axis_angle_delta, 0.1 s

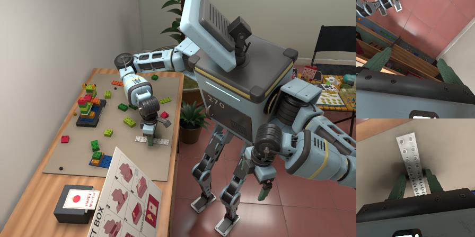R 354 -219 21, 0 0 -100, 80 61 0, 47. L 341 297 205, 0 -1 -100, 49 87 0, 110. Base. Camera 883 475 963, -52 -51 -68, -71 70 1

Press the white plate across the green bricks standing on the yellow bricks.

right position: 0.0 0.0 0.0; gripper: 2.3
left position: 0.0 0.0 0.0
base: 0.0 0.0 0.0
